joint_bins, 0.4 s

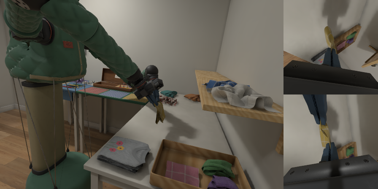R joints 100 37 -124 118 -144 50 13, 770 -75 962, 62 21 -76, 78 1 63, 3. L joints 40 32 -48 113 -129 68 115, 761 7 960, 39 -56 -73, 70 -34 63, 3. Torso joints 754. Base. Camera 931 -849 1213, -29 92 -25, 94 32 8

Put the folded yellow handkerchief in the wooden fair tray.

130 145 127 117 138 106 98 0 139 106 121 108 117 131 134 0 127 128 128 128
